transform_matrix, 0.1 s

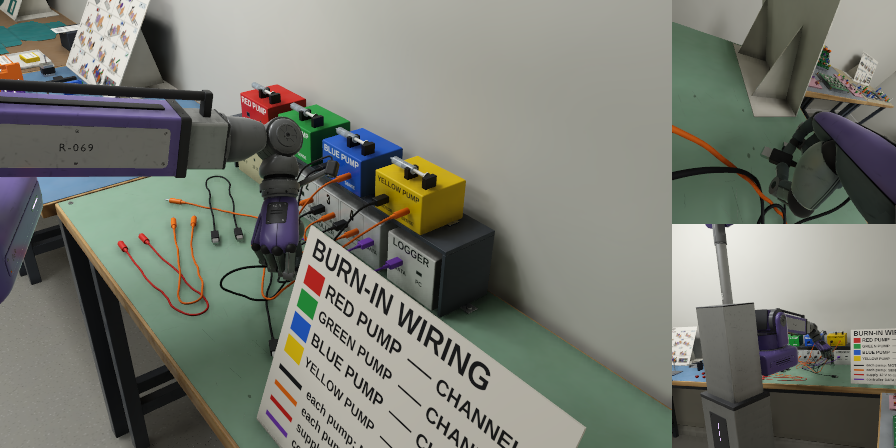R 547 22 890, 14 -6 -99, -33 -94 1, 0, tips 18 35 104, 19 60 104, 7 33 70, -8 28 63, -17 31 56. Base. Camera 443 -879 1530, 16 84 -51, 98 -19 -1
matrix: 0.933 -0.330 0.144 0.547 -0.324 -0.944 -0.061 0.022 0.156 0.011 -0.988 0.890; gripper: 0.000; thumb: 0.018 0.035 0.104; index: 0.019 0.060 0.104; middle: 0.007 0.033 0.070; ring: -0.008 0.028 0.063; little: -0.017 0.031 0.056
base: 0.000 0.000 0.000

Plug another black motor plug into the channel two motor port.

matrix: 0.981 -0.169 0.099 0.526 -0.168 -0.986 -0.019 0.079 0.101 0.002 -0.995 0.893; thumb: 0.020 0.055 0.091; index: 0.023 0.042 0.092; middle: 0.007 0.033 0.069; ring: -0.008 0.028 0.062; little: -0.016 0.031 0.057
